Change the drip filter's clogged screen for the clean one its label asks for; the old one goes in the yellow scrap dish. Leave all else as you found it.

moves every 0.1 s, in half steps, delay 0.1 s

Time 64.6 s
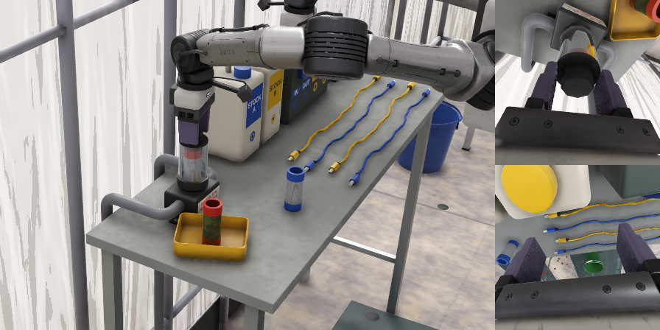C530 R537686704500600500547500588094e595651760 L482697617500600500496500400050e541626567

L500500500500384500500
L500500500500384500500
L500500500500384500500
L500500500500384500500
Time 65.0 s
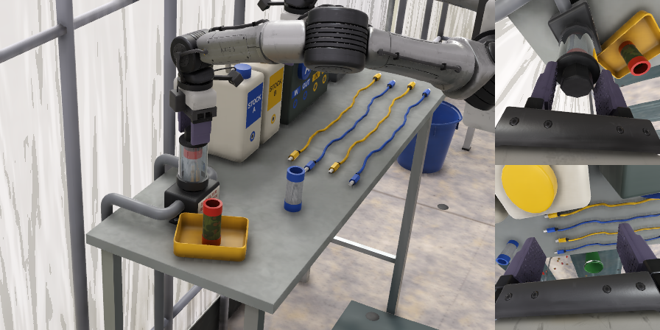C530 R537686704500600500547500588094e595651760 L482697617500600500572500430050e541623569

L500500500500384500500e500476516
L500500500500384500500
L500500500500384500500
L500500500500384500500
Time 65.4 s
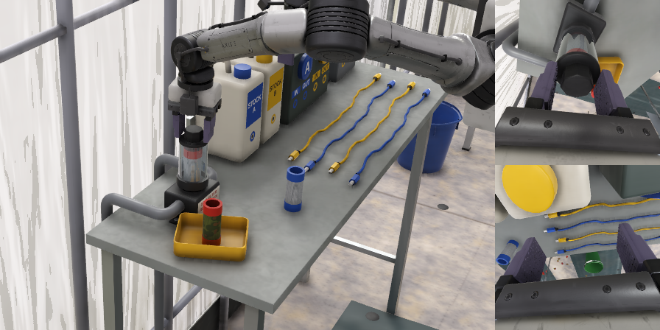C530 R536686704500600500547500588094e595650760 L482697617500600500600500495050e542618572

L500500500500384500500
L500500500500382498500e501474526
L500500500500382498500
L500498500500384500500
